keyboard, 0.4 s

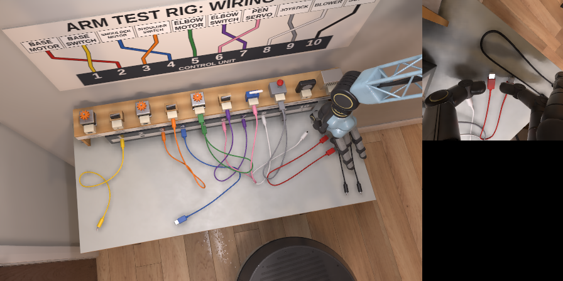R 404 1131 366, 8 99 -15, 61 -17 -77, 25, tips 0 -25 157, 30 124 157, 0 24 160, -30 125 156. Base. Camera 1157, 0 96 30, 100 0 0

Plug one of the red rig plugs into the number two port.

> a1 f18 s3 x5 thumb 0 1 1 index 0 0 -1 middle 0 -2 1
